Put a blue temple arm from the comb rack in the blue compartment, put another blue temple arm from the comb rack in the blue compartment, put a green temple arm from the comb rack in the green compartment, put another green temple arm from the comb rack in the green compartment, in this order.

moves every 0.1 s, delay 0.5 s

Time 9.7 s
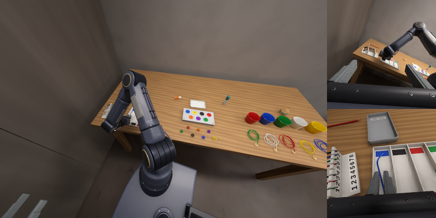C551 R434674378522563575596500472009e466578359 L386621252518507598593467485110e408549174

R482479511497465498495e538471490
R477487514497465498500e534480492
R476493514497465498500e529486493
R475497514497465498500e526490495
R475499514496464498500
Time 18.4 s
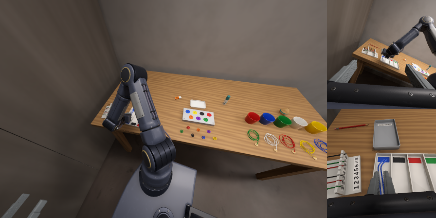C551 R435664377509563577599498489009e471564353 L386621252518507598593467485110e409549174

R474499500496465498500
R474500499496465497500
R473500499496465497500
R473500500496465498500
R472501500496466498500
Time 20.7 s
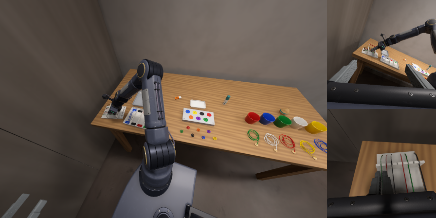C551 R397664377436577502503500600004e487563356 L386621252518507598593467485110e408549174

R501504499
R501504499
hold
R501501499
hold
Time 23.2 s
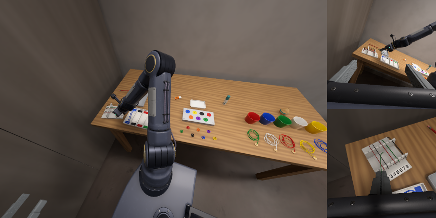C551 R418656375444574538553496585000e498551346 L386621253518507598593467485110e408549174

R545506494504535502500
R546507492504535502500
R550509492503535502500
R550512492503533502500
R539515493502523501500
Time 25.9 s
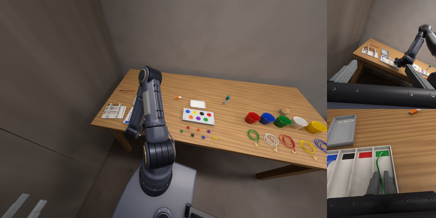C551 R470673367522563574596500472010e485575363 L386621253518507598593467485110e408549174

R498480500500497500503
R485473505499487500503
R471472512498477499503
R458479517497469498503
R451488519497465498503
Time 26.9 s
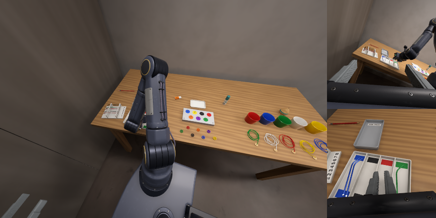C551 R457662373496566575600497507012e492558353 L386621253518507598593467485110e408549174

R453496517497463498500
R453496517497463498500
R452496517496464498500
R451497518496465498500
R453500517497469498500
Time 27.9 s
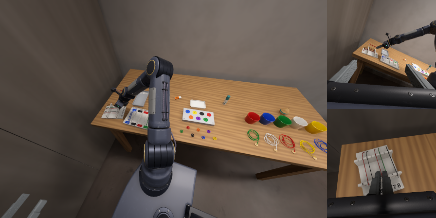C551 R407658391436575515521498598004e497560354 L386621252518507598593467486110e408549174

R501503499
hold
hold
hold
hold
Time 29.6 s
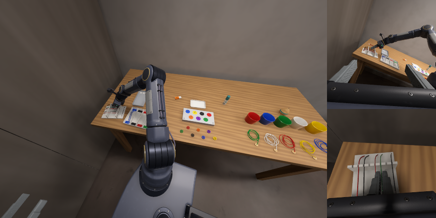C551 R398667395435576502503500600004e490573363 L386621252518507598593467485110e408549174

R501499499500500500500
hold
hold
hold
hold
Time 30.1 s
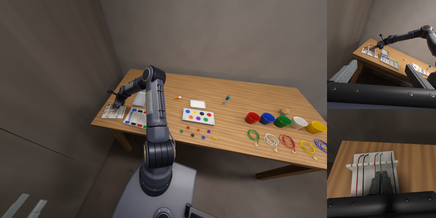C551 R398668395435576502503500600004e490574363 L386621252518507598593467485110e408549174

R500493499
R501485499
R502473499500502500500
R507467497501506501500
R521472491502516501500
R538484485502525502500
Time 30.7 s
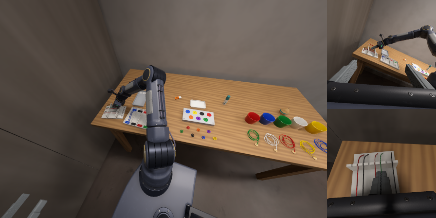C551 R398668395435576502503500600000e490574363 L386621252518507598593467485110e408549174

R547495482503531502500
R550502482503534503500
R549506482503536503500e502480481
R547507483503536502500e493486486
R546505483504536502500e489492492
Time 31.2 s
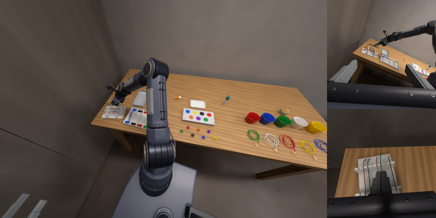C551 R404655393435575513519498598000e493563356 L386621252518507598593467485110e408549174

R547506483504536502500
R547506483504536502500
R547506482503536502500
R548506481503536502500
R550507480504536502500
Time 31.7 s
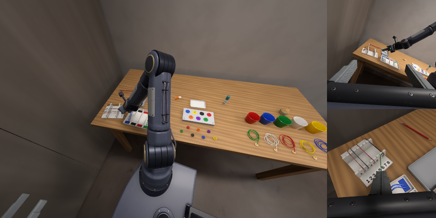C551 R428657384453570553572496569000e498550346 L386621253518507598593467485110e408549174

R552509479504535502500
R550512480503532502500
R539515484502522501500
R525517489501512501500
R512514494
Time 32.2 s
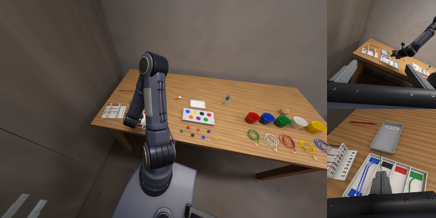C551 R453660375492565576599497513000e491552348 L386621253518507598593467485110e408549174

R504509498500502500500
R501505499
R500502500
hold
hold
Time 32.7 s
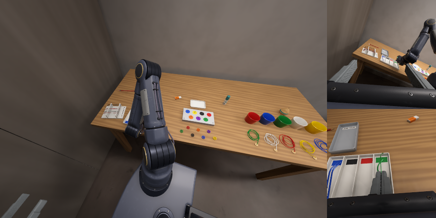C551 R472667367521562576596500473000e484563356 L386621253518507598593467486110e408549174

hold
R500506499
R500511499
R501512500e498517509
R501508500500500500510e501514508
R501504499500500500509e502509505
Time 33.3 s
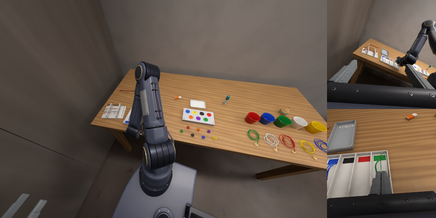C551 R473669366522562575596500472000e483567358 L386621253518507598593467485110e408549174

R501501499e500503502
hold
hold
hold
hold
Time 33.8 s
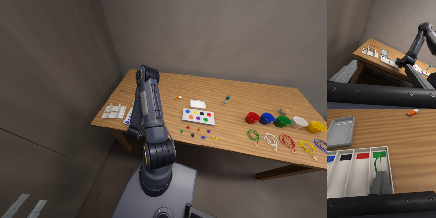C551 R473673366522562575596500472000e482573361 L386621253518507598593467485110e408549174

hold
R500492499
R500483499500500500540
R498471498499500501540
R494462496498500501540
R487459492497500501540
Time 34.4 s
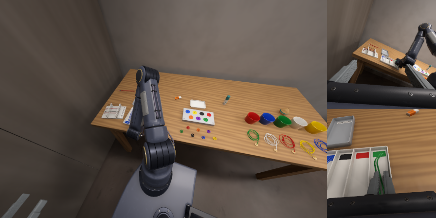C551 R473674366522562575596500472009e482573362 L386621253518507598593467485110e408549174

R481460488497500501540
R477465486496500501540
R477470486497500501540
R481478489498500501540
R488486492499500500537
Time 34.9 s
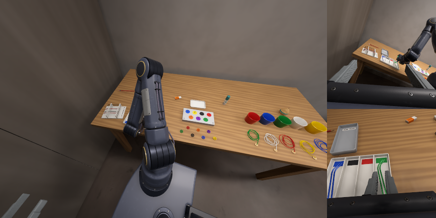C551 R471661365521564574596500472023e486560354 L386621253518507598593467485110e408549174

R494493496499500500500
hold
hold
hold
hold
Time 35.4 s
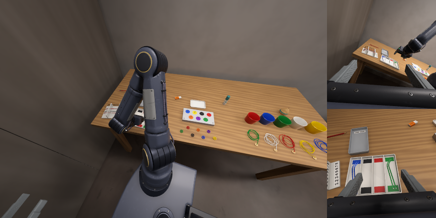C551 R460646359520568571596500472095e491544339 L386621253518507598593467485110e408549174

hold
R501500500
hold
hold
hold
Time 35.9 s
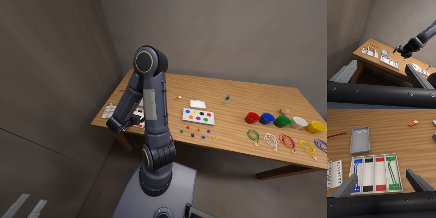C551 R459645359520568570596500473110e491543338 L386621253518507598593467485110e408549174

R501499500
hold
hold
hold
hold
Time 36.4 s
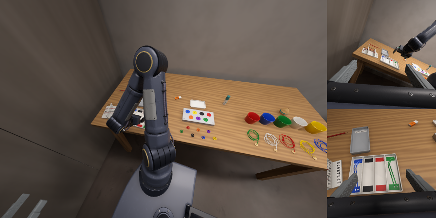C551 R459645359520568570596500473110e491543338 L386621253518507598593467485110e408549174

done
